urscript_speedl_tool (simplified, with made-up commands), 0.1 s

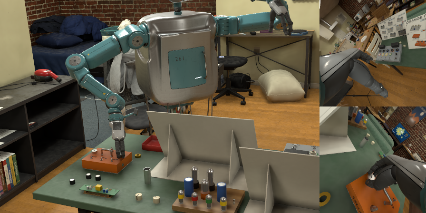R -207 746 1687, -1 100 0, 2 0 -100, 17, tips 16 32 124, 24 64 125, 6 65 125. L 515 314 1961, 0 100 0, -41 0 91, 96, tips 15 12 123, 21 -106 124, 4 -106 125. Base. Camera 807, -2 31 95, 100 6 0

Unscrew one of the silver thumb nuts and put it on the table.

right: speedl(in_tool([0.006, -0.007, 0.000, -0.01, -0.02, -0.90]), a=5)
right: rq_move(250)
right: set_thumb([0.000, 0.000, 0.000])
right: set_index([0.000, -0.010, -0.002])
right: set_middle([0.000, 0.000, 0.000])
left: speedl(in_tool([0.000, 0.000, 0.000, 0.00, 0.00, 0.00]), a=5)
left: rq_move(0)
left: set_thumb([0.000, 0.000, 0.000])
left: set_index([0.000, 0.000, 0.000])
left: set_middle([0.000, 0.000, 0.000])
set_base([0.000, 0.000, 0.00])
